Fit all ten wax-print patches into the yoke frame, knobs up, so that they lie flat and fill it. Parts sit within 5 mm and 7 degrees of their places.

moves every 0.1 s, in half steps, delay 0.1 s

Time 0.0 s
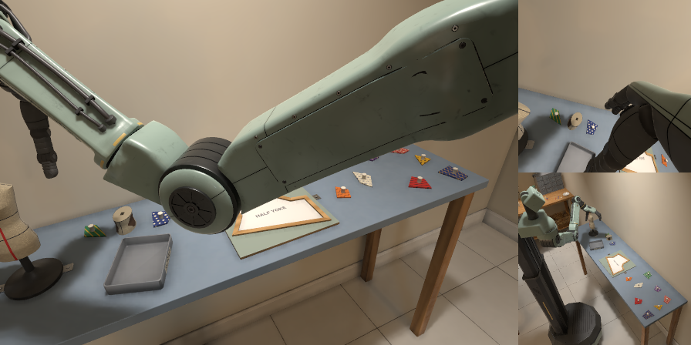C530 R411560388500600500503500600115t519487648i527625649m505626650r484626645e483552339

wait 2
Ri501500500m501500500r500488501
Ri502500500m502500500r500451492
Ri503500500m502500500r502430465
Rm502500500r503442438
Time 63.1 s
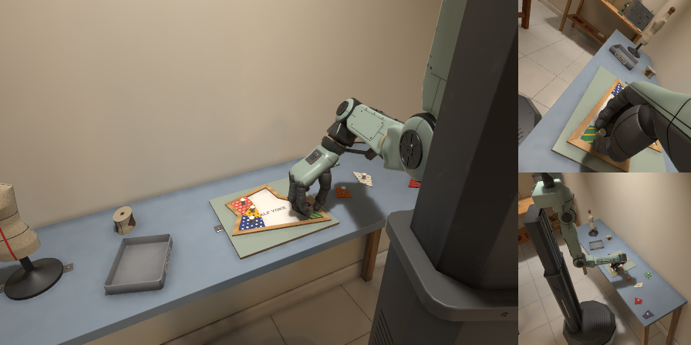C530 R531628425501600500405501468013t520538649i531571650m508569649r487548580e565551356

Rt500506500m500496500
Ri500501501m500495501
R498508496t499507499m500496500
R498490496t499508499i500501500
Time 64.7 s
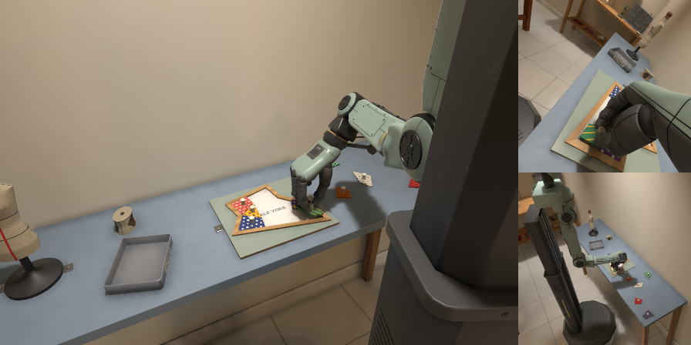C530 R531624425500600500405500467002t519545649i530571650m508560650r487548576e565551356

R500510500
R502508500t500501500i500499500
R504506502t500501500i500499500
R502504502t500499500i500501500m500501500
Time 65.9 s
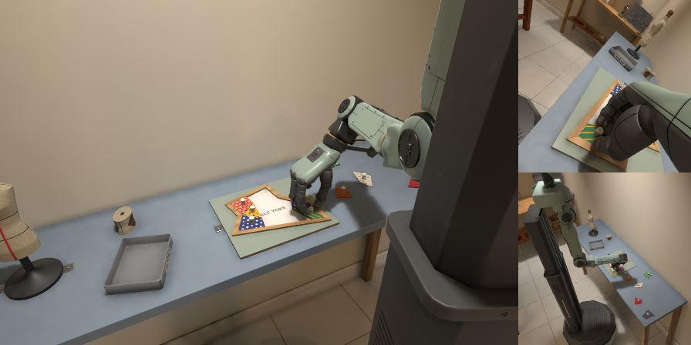C530 R531626426500600500405500467019t519538649i531579650m508573650r487548578e565551357

Ri500497500
Ri500497500
R500494500t500498500i500500499m500502500
R500482500i500501500
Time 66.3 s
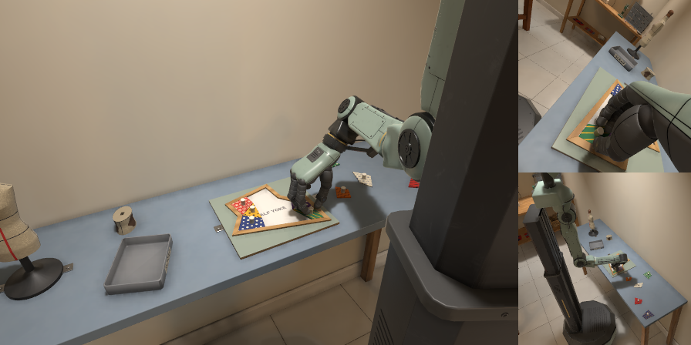C530 R531626426500600500405500467018t520538649i531575650m508575650r487548580e565551357

R498476498
R495480493
R495490492500502500500
R496496496
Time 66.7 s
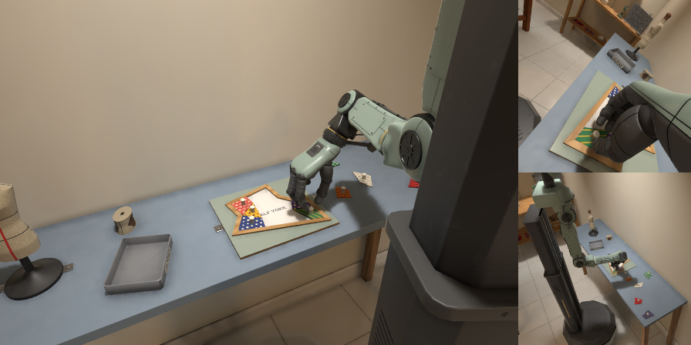C530 R531622425500600500405500468022t519536649i531577650m508576650r487548580e565551355

hold
hold
hold
R500514502
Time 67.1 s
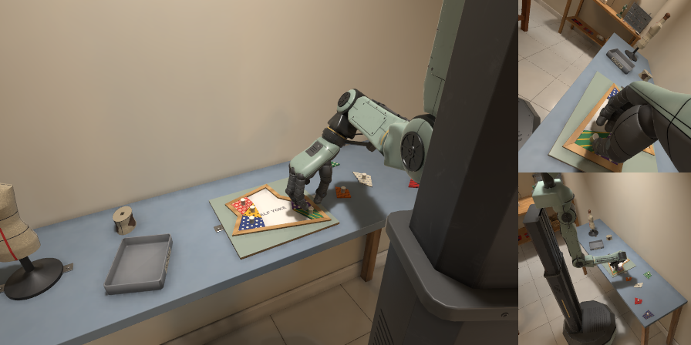C530 R530622425500600500405500468022t519536649i531577650m508576650r487548580e565551355

R500528502t500502500i500498500m500498500
R500530500t500503500i500499500m500499500r500500499
R500526500r500500498
R500520500t500503500i500497500m500497500r500500501
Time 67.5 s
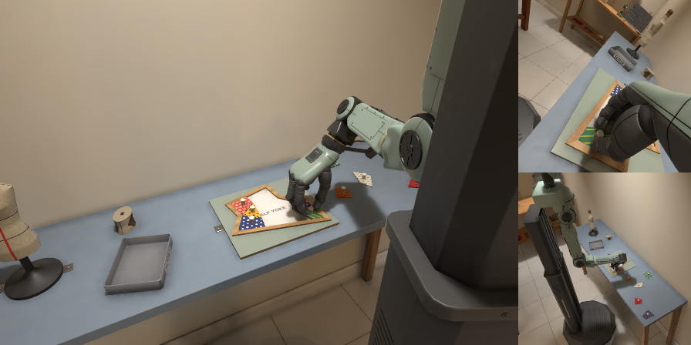C530 R530628425500600500405500468018t520538649i531576650m508575650r487548579e565551356

R500514498t499505500i500495500m500495500r500500501
Ri500495500m500495500
Rt499505500i500495500m500495500
Rt500506500i500501500m500495500
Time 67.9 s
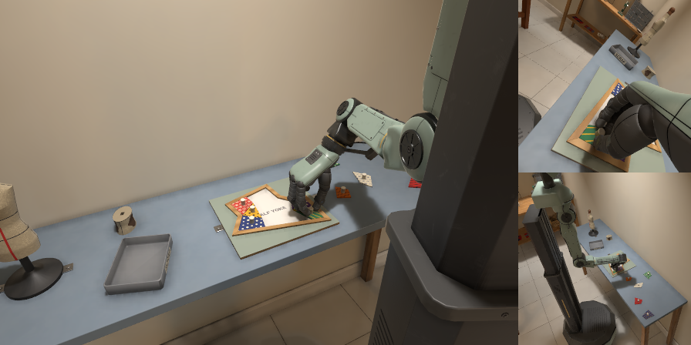C530 R531628425501600501405501468010t520541649i531570650m508570650r487548580e565551356

Rt499507499i500501500m500495500
Rt499506499m500495500
Ri500498499m500500499r500500499
R496512498r500500498
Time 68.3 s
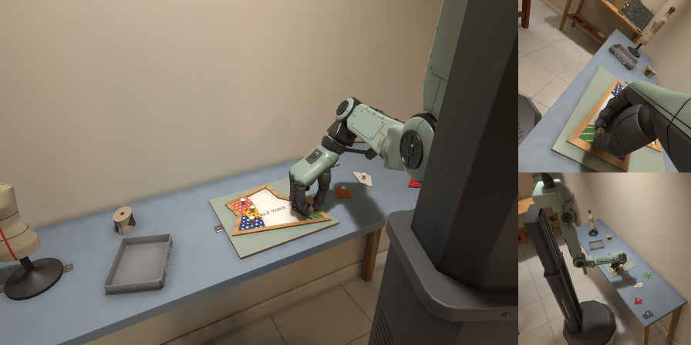C530 R531627425501600501405501468007t520542650i531571650m508564650r487548580e565551356

R496498498t499506498i500498500m500501500r500500498
R498484498r500500498
R504480500t501503499
R510490499
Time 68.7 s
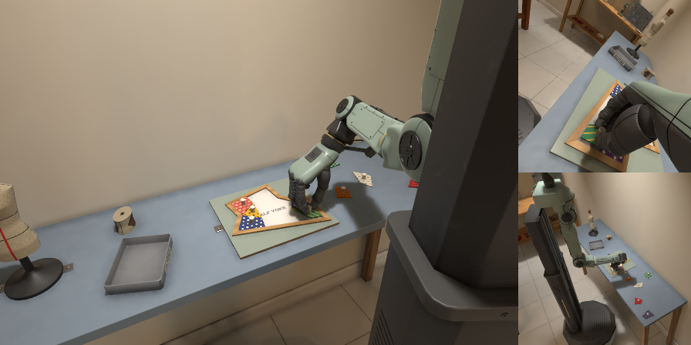C530 R530625425500600500405500468004t519545649i531571650m508566650r487548577e565551356

Ri499497499
hold
hold
R498502502
